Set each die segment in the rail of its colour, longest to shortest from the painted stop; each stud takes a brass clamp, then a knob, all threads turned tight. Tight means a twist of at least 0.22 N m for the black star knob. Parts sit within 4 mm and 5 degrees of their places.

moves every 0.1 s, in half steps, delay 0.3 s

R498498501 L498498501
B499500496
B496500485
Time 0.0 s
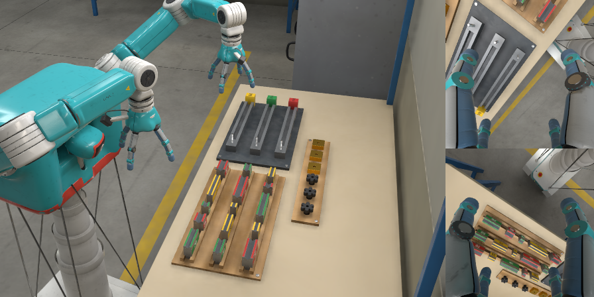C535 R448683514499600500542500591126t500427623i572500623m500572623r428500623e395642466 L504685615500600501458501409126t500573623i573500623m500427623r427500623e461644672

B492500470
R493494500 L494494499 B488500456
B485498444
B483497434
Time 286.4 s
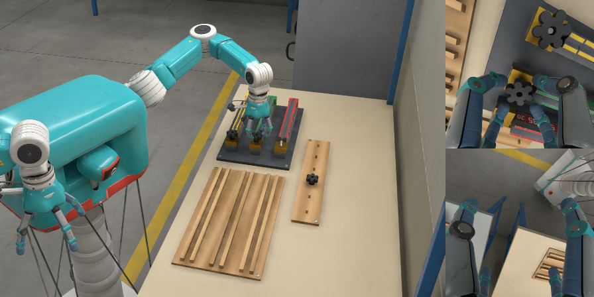C535 R409682442499600500565500576126t500427623i572500623m500572623r428500623e341650429 L525731610500600501411499546049t500531623i531500623m500469624r469500623e481671666

L498498501500396500500
L498498501500396500500
L500498500500396500500e499504503
L500498500500396500500
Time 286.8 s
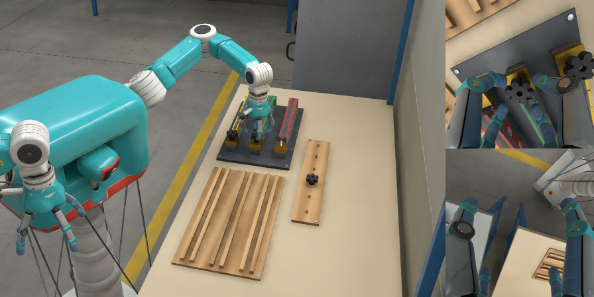C535 R409682442499600500565500576126t500427623i572500623m500572623r428500623e341650429 L525731610500600501404500471047t500530623i531500623m500469623r469500623e481671666

L500496500499396498500
L498498501500396500500
L498498501500396500500
L498498501502396499500e502502499
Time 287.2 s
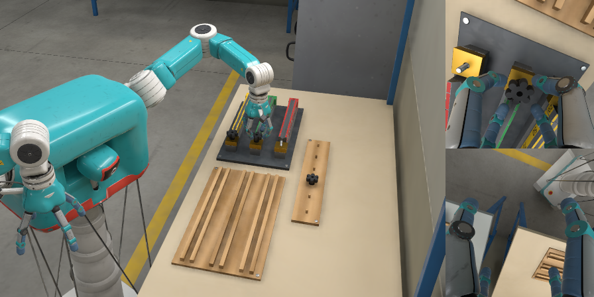C535 R409682442499600500565500576126t500427623i572500623m500572623r428500623e341650429 L525731610500600501454501411047t500530623i531500623m500470623r469500623e481671666

L498498501502398499500
L500496500499398498500
L500498500499396498500
L498498501500396500500e502502499
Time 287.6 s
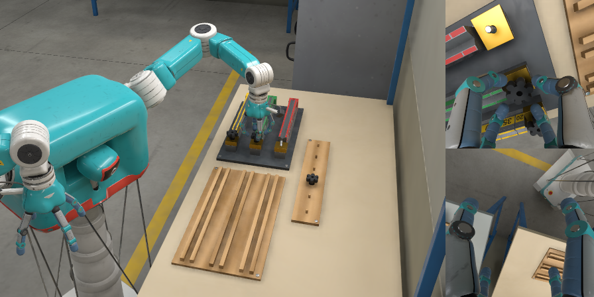C535 R409683442499600500565500576126t500427623i572500623m500572623r428500623e341650429 L525731610500600501531501405047t500530623i531500623m500470623r469500623e481671666

L498498501500396500500
L500498500500396500500
L498498501500396500500
L498496501500396500500e500502500
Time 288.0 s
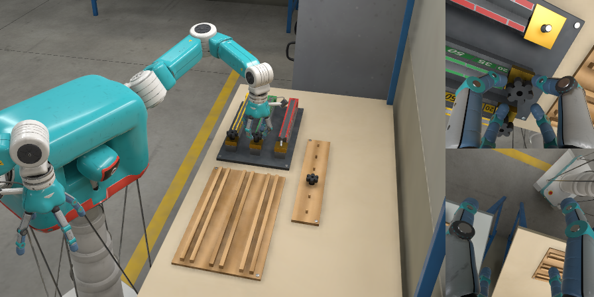C535 R409682442499600500565500576126t500427623i572500623m500572623r428500623e341650429 L525731610500600501589501455047t500530623i531500623m500470623r469500623e481671666

L498498501500396500500
L501498502501396497500
L500498500502396499500e499502503
L500496500500396500500
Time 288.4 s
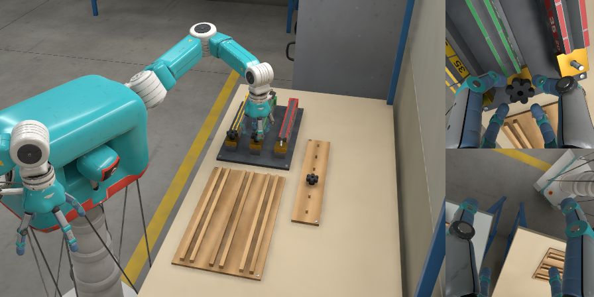C535 R409683442499600500565500576126t500427623i572500623m500572623r428500623e341650429 L525731610499600501595500532047t500530623i531500623m500470623r469500623e481671666

L500496500500396500500
L498498501500396500500
L498498501500396500500e500502500
L498498501500402500500
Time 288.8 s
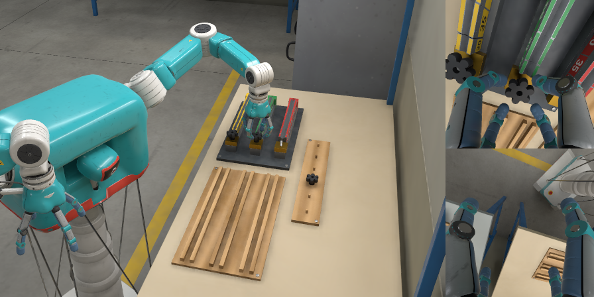C535 R409682442499600500565500576126t500427623i572500623m500572623r428500623e341650429 L525731610500600501543499590047t500530623i531500623m500470623r469500623e481670666

L498502501499426498500
L498506501500452500500
L500502500500476500500
hold
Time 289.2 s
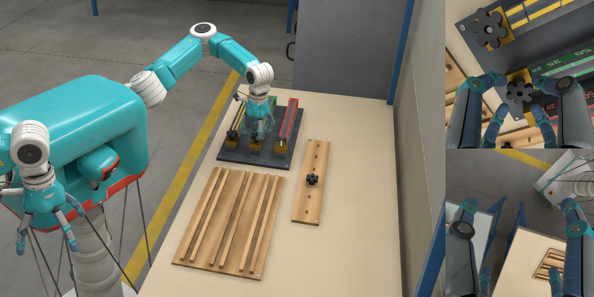C535 R409682442499600500565500576126t500427623i572500623m500572623r428500623e341650429 L525731610500600501476499597047t500530623i531500623m500470623r469500623e481670666

hold
hold
L498500501500504500500t500494500i495500500m500506500r505500500
L498500501500508500500
L500498500500510500500t500494500i495500500m500506500
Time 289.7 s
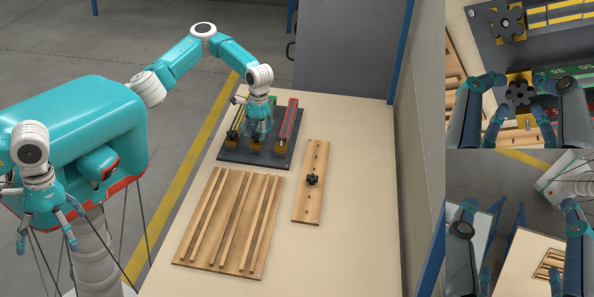C535 R409682442499600500565500576126t500427623i572500623m500572623r428500623e341650429 L525732610500600501465499594047t500530623i531500623m500470623r469500623e481670666

L500498500500514500500t500494500i495500500m500506500r505500500
L498498501500536500500t500494500i495500500m500506500r505500500
L498498501500562500500t500499500i499500500m500506500r499500500
L500498500500584500500t500498499i498500499m500502499r502500499e501508502
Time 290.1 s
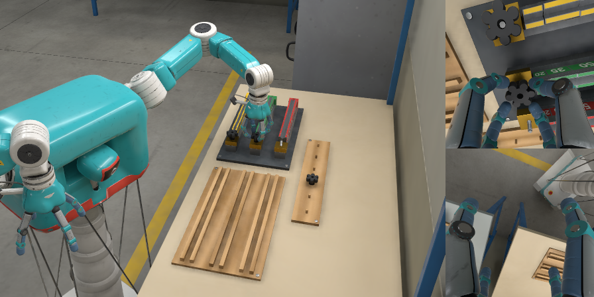C535 R409682442499600500565500576126t500427623i572500623m500572623r428500623e341650429 L525732610500600501471499596035t500524623i526500623m500475623r473500623e481670666

L500498500501598502500t500487494i482500492m500517492r518500493
L500498500500602500500t500477487i468500482m500530481r532500483
L500498500500604500500t500476487i467500481m500531481r532500482
L498498501500604500500t500480489i470500483m500526484r528500484
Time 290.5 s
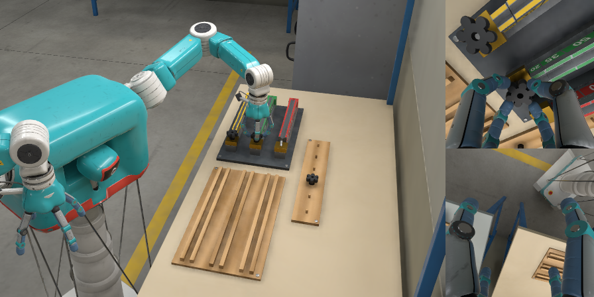C535 R409682442499600500565500576126t500427623i572500623m500572623r428500623e341650429 L525732610500600501523499597030t500522624i525500624m500479624r474500623e481671666

L500498500500604500500t500480488i469500481m500528482r530500482e502504499
L500500500501604502500t500479488m500529481
L500498500501604502500t500478487i467500479m500531479r532500480
L500498500498604501500t500476485i464500476m500534475r535500477
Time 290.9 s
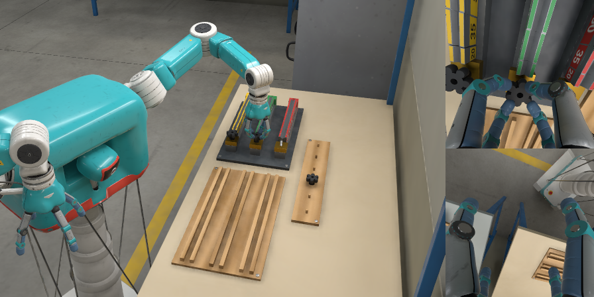C535 R409683442499600500565500576126t500427623i572500623m500572623r428500623e341650429 L525732610500600501585499553023t500518622i523500623m500482622r477500622e481671666

L500498500498604501500t500475483i462500473m500535472r537500474e498508504
L500498500500604500500
L500498500500604500500m500535473
L500498500501604502500
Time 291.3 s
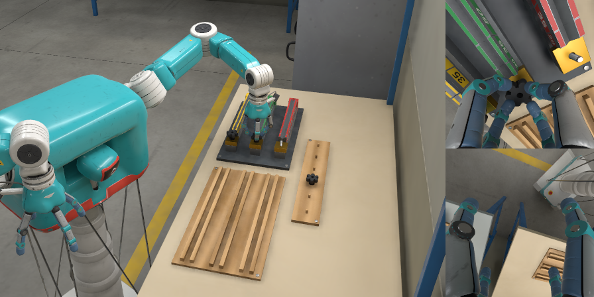C535 R409682442499600500565500576126t500427623i572500623m500572623r428500623e341650429 L525732610500600501597501477022t500517622i523500623m500482623r477500622e481671666

L500498500501604502500
L500498500498604501500
L500498500498604501500e499508503
L500498500500604500500
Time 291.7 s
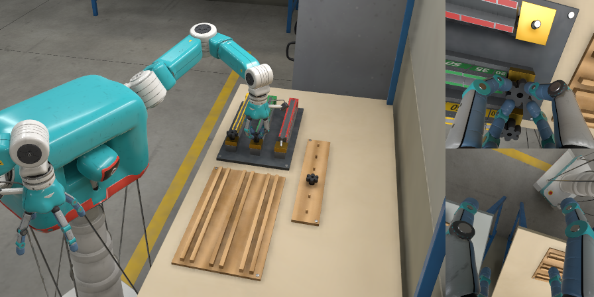C535 R409682442499600500565500576126t500427623i572500623m500572623r428500623e341650429 L525732610500600502552502414022t500517622i523500623m500482623r477500622e481670666

L499498498500604500500
L499498498501604502500t500476484m500535472r536500476
L499498498501604502500
L497498499500604500500e498506504
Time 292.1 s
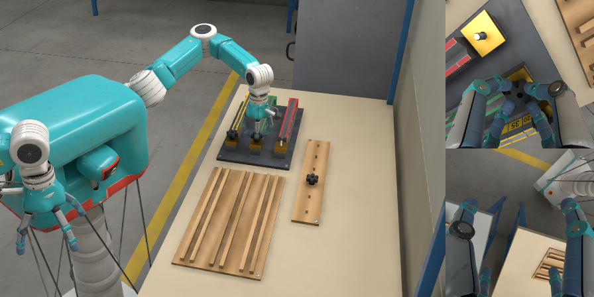C535 R409682442499600500565500576126t500427623i572500623m500572623r428500623e341650429 L525732610500600501475501403022t500517622i523500623m500482623r478500622e481671666

L498498501498604501500
L498498501498604501500
L497498499500604500500
L497498499500604500500e502504499
